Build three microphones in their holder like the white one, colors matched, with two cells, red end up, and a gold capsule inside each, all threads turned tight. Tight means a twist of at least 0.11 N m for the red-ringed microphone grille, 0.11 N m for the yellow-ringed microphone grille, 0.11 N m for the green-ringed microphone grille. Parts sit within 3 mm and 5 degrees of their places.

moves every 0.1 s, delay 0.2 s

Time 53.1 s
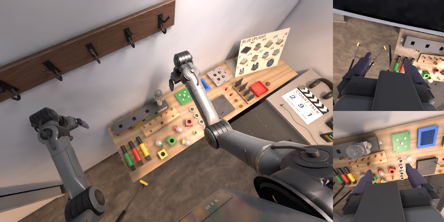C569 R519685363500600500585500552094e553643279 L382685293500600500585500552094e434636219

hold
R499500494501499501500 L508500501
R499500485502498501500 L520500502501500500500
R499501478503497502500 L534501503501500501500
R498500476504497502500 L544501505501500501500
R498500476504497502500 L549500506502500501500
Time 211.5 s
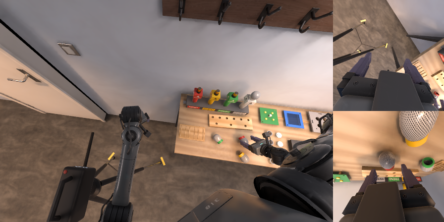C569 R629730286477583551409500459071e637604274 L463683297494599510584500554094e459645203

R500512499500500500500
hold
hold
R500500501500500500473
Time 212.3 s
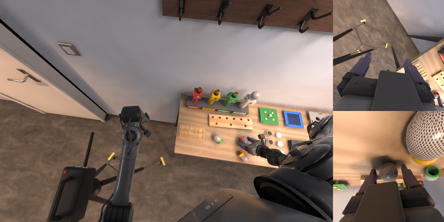C569 R629737286477583551409500459066e635609271 L463683297494599510584500554094e459645203

hold
hold
hold
R499487501500500500496
R498475502499502499500
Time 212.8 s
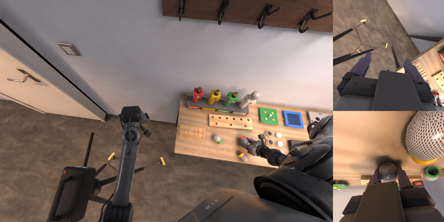C569 R629737286477583551409500459046e635609271 L463683297494599510584500554094e459645203

R495473508496507498500
R489476513492511498500
R485479516490514497500
R484481516489515497500
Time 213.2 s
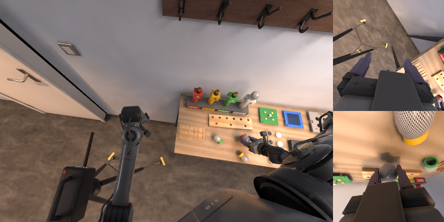C569 R626726289484586548405500469046e638595279 L462683297494599510584500554094e459645203

R484482514489514499500
R484481514489514499500
R484481514488515499500
R484481515488515500500
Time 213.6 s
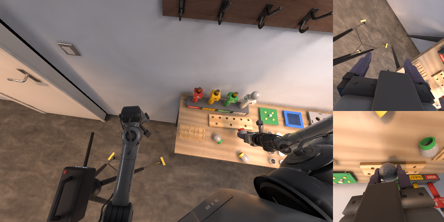C569 R619717295497594535400500491046e640579285 L463683297494599510584500554094e459645203

R484481515489514501500
R484481514489514501500
R484481513489515501500
R483481514489515502500
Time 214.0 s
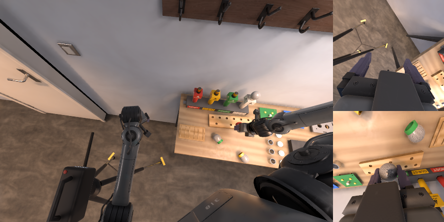C569 R611709302502598519401499513046e640569286 L463683297494599510584500554094e459645203

R483481514489515503500
R483480514489515503500
R482480514489514504500
R481481514489514505500
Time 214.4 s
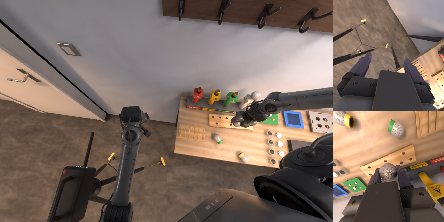C569 R603700308500600502407500536046e639567287 L463683297494599510584500554094e459645203

R481481514490515505500
R481480515491515505500
R481480515491515506500
R480480515491514507500
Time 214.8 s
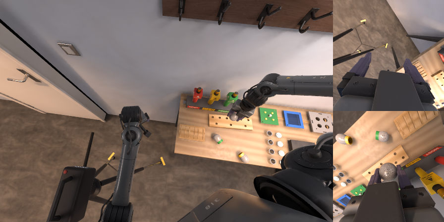C569 R595691315492599488417500557046e638568289 L463683297494599510584500554094e459645203

R480480516492514508500
R480480516492515508500
R480480516493515508500
R480480517494514509500
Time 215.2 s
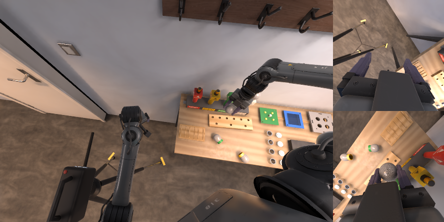C569 R586682321477595478433500574046e637569290 L463683297494599510584500554094e459645203

R480482517494514509500
R479485518494515509500
R478489519495515510500
R477492520496515510500
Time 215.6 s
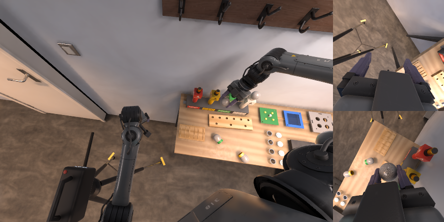C569 R576674329459588477451500587046e636570291 L463683297494599510584500554094e459645203

R477494521496515510500
R477497522497514511500
R477501522498514511500
R476503523498515511500
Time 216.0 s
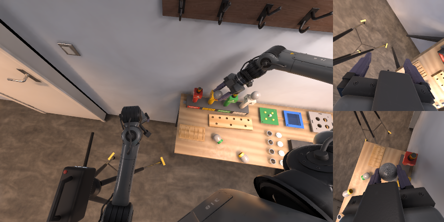C569 R566671338441579483472500596046e635573293 L463683297494599510584500554094e459645203

R476504524498515511500
R477505524499515511500
R477505523500515510500
R480505521501514509500
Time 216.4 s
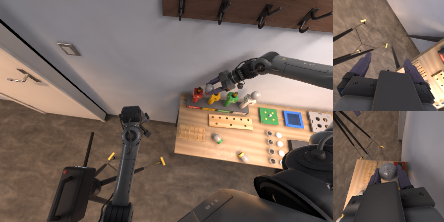C569 R555673349426567495494501600046e633579294 L463683297494599510584500554094e459645203

R486506515501509507500e495509503
R493506508501505504500
R496504504501503502500
R499503501
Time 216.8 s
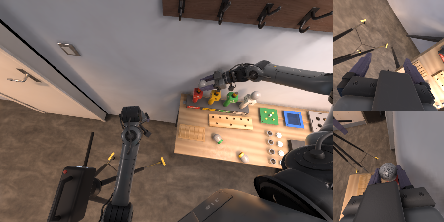C569 R549675355419559507509500600046e631583295 L462683297494599510584500554094e459645203

R499501501
hold
hold
hold
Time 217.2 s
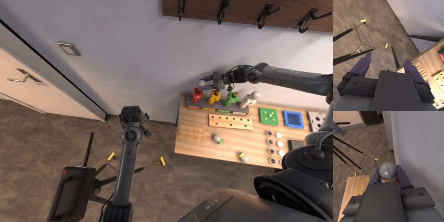C569 R548676356419558508510500599046e631584295 L463683297494599510584500554094e459645203

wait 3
R501507500499500498500
R501514500499500496500
R500516500500500497500
R500515500
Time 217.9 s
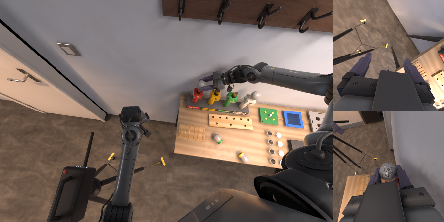C569 R548679356421561508510500599046e629586296 L463683297494599510584500554094e459645203

R500512500
R500508500
R501505500
hold
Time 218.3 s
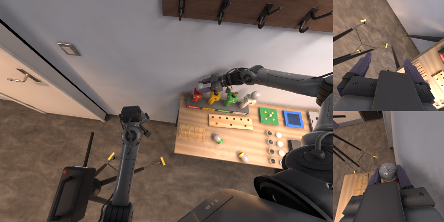C569 R548684356421561508510500599046e628589296 L463683297494599510584500554094e459645203

hold
hold
R500499500
hold
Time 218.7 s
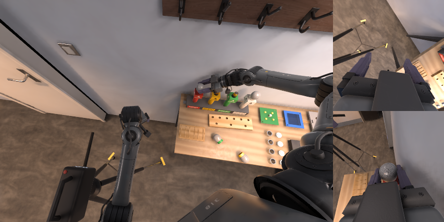C569 R548685356422562508510500599046e627589296 L463683297494599510584500554094e459645203

R500501500
R500502500
R500503500500500500514
hold
hold
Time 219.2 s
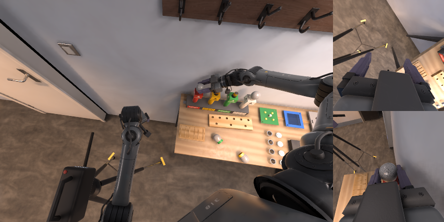C569 R548685356421561508510500599047e627590296 L463683297494599510584500554094e459645203

hold
hold
hold
R500500500500500497500
R500501500499500492500
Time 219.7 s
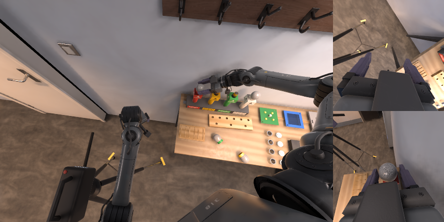C569 R548686356422562508510500599060e627590296 L463683297494599510584500554094e459645203

R500501501498500488500
R500502500498500484500
R501502500498500482500
R501502500498500481500
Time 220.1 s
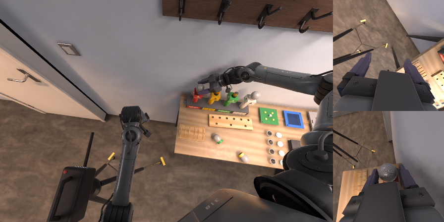C569 R548686356434574507510500599060e626588298 L463683297494599510584500554094e459645203

R501502500498500481500
R501502499498500481500
R501502499497500481500
R501502500497500481500
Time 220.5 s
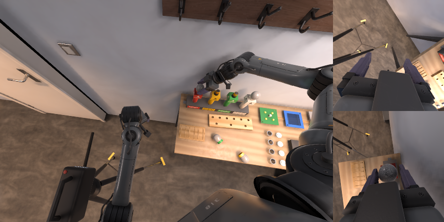C569 R549687356458591505511500599060e621588303 L463683297494599510584500554094e459645203

R501502500498500481500
R502502500498500481500
R502502500498500483500
R501501500498500486500
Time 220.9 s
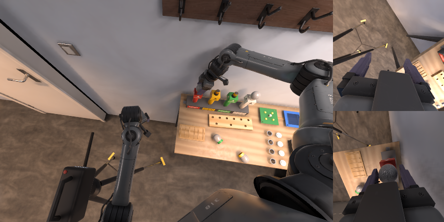C569 R550688356485599502510500599060e610591309 L463683297494599510584500554094e459645203

R501501499499489491500
R500501499500471496500
R500500500500459499500
R500500500500455500500
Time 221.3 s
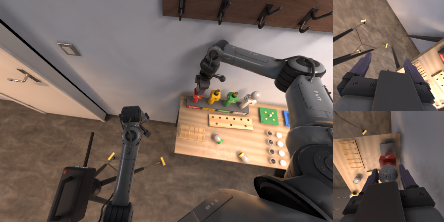C569 R550688356500600500489500599060e603592313 L463683297494599510584500554094e459645203

R500500500500466500483
hold
R500500500500499500500
R500500500500503500500
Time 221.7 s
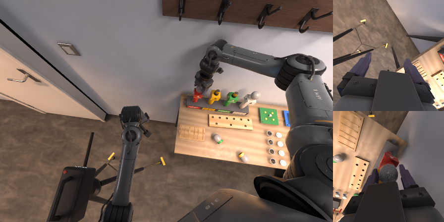C569 R550688356500600500445500583060e602591313 L463683297494599510584500554094e459645203

R500500500500514500500
R500500500500532500500
R500500500500544500500e500503499
R500500500500547500497
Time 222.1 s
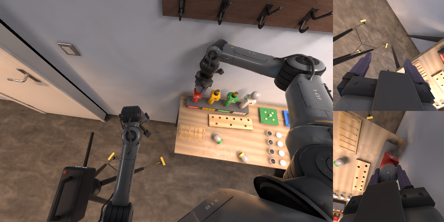C569 R550688356500600500468500595046e603592313 L463683297494599510584500554094e459645203

R500500500500548500500
R500500500500548500500
R500500501500547500500
R500500501500547500500
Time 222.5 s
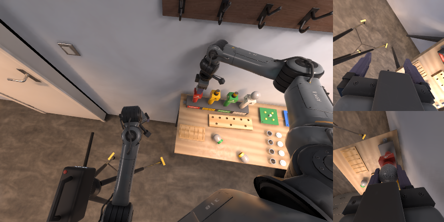C569 R550688355500600500539500592046e603594312 L463683297494599510584500554094e459645203

R500500500500548500500e500502499
R500500500500548500500
R500500500500548500500
R500500500500547500500
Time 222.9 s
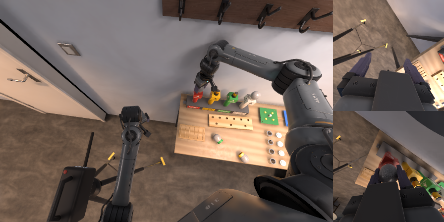C569 R550688356500600500591500542046e603596311 L463683297494599510584500554094e459645203

R500500500500547500500
R500500500500548500500
R500500500500536500508
hold
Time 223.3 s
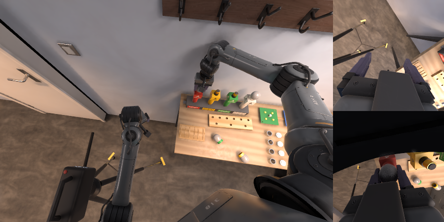C569 R550688356500600500595500470046e603599310 L462684297494599510584500554094e459645203

R500500500500501500500
R500500500500497500500
R500500500500485500500
R500500500500464500500
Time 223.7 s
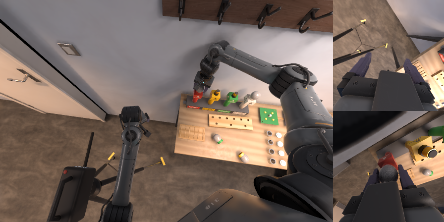C569 R550689356500600500591500459054e603599310 L463684297494599510584500554094e459645203

R500500501500450500500
R500500500500446500500e500491504
R500500500500446500500
R500500500500446500500
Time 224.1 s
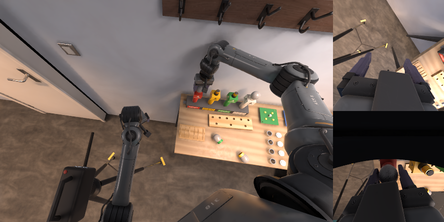C569 R550689356500600500597500526054e603597311 L463683297494599510584500554094e459645203

R500500500500446500500
R500500500500446500500
R500500500500446500500
R500500500500446500500
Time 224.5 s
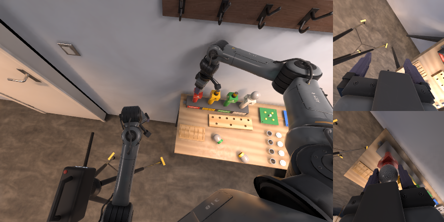C569 R550689356500600500546500589054e603594312 L463684297494599510584500554094e459645203

R500500500500446500500
R500500500500446500500
R500499500500459500490e500492503
hold
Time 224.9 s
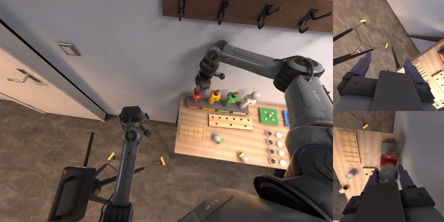C569 R550689356500600500465500594054e603592313 L463684297494599510584500554094e459645203

R500500500500498500500
R500500500500503500500
R500500500500515500500
R500500500500536500495
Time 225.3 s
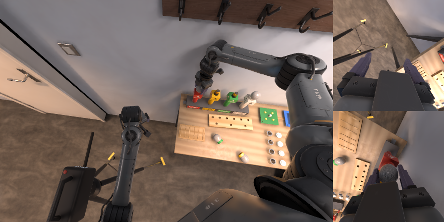C569 R550688356500600500453500588047e602590314 L463683297494599510584500554094e459645203

R500500500500550500500
R500500500500554500500
R500500501500554500500
R500500501500554500500
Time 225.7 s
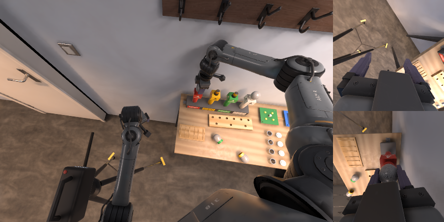C569 R550688355500600500518500598046e603593313 L463683297494599510584500554094e459645203

R500500501500554500500
R500500500500554500500e500503499
R500500500500555500500
R500500500500554500500
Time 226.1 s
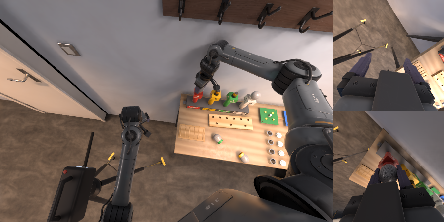C569 R550689356500600500585500553046e603595312 L463683297494599510584500554094e459645203

R500500500500554500500
R500500500500554500500
R500500500500542500500
R500500500500520500500
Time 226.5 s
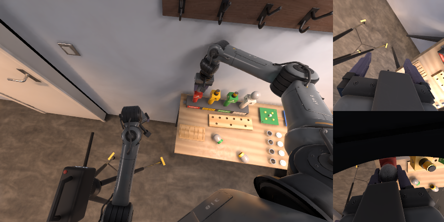C569 R550689356500600500596500472046e603598310 L463683297494599510584500554094e459645203

hold
hold
R500500500500498500510
R500500500500497500508
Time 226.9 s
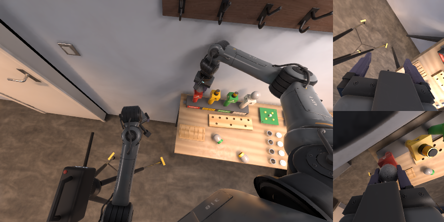C569 R550689356500600500590500456046e603599310 L463683297494599510584500554094e459645203

R500500500500497500500
R500500500500493500500
R500500500500475500500
R500500501500455500500
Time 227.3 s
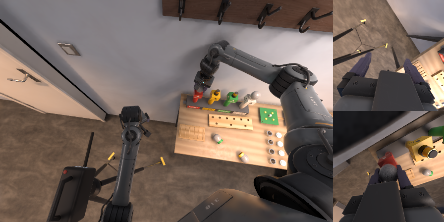C569 R550689356500600500593500462054e603599310 L463683297494599510584500554094e459645203

R500500500500447500500
R500500500500446500500e500491504
R500500500500446500500
R500499501500446500500
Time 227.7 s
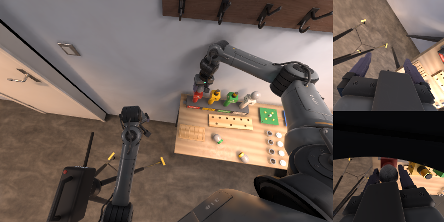C569 R550689356500600500593500536054e603596311 L463683297494599510584500554094e459645203

R500500500500446500500
R500500499500446500500
R500500500500446500500
R500500501500446500500
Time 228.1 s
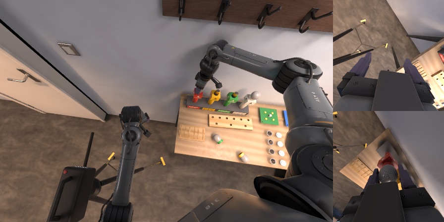C569 R550689356500600500536500593054e603594312 L463683297494599510584500554094e459645203

R500500500500446500500
R500500500500450500490e499493503
R500500500500470500500
R500500500500492500500
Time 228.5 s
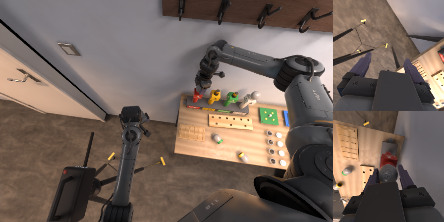C569 R550689356500600500458500591054e602591313 L463683297494599510584500554094e459645203

R500500499500502500500
R500500500500507500496
R500500500500525500500
R500500500500545500500
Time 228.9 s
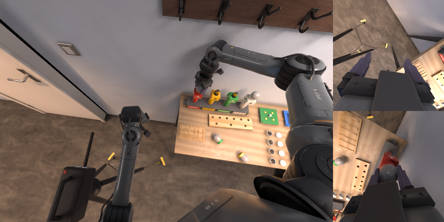C569 R550689356500600500455500589046e602591313 L463683297494599510584500554094e459645203

R500500500500553500500
R500500500500554500500
R500500500500554500500
R500500500500554500500e500503499
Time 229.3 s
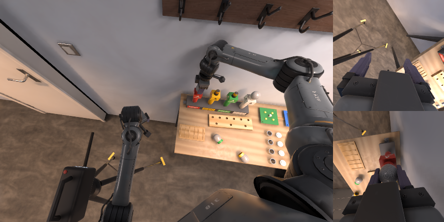C569 R550689356500600500528500596046e603594312 L463683297494599510584500554094e459645203

R500500501500554500500
R500500501500554500500
R500500500500554500500
R500500500500554500500
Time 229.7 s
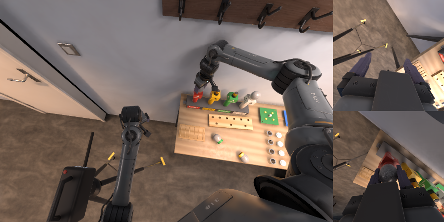C569 R550689356500600500590500544046e603596312 L463683297494599510584500554094e459645203

R500500500500555500500
R500500500500551500510
R500500500500529500508
hold
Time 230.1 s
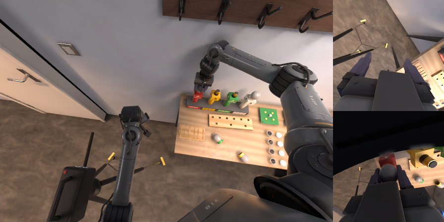C569 R550689356500600500593500464046e603599310 L463683297494599510584500554094e459645203

R500500500500499500500
R500500500500493500500
R500500500500474500500
R500500500500455500500e501491503
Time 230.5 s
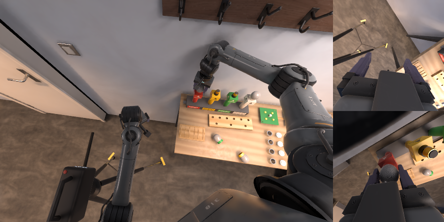C569 R550689356500600500592500462054e602599310 L463683297494599510584500554094e459645203

R500499500500448500500
R500499501500446500500
R500500500500446500500
R500500500500446500500
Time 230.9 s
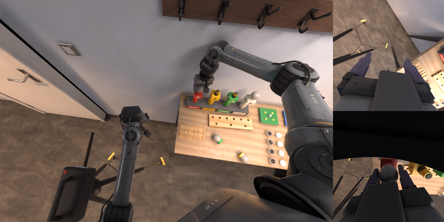C569 R550689356500600500594500535054e602596311 L463684297494599510584500554094e459645203

R500500500500446500500
R500500500500446500500
R500500500500446500500
R500500500500445500500
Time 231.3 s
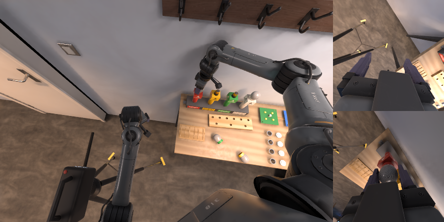C569 R550689356500600500537500593054e603594312 L463684297494599510584500554094e459645203

R500500500500446500500e500491503
R500500500500450500490
R500500501500470500500
R500500499500492500500
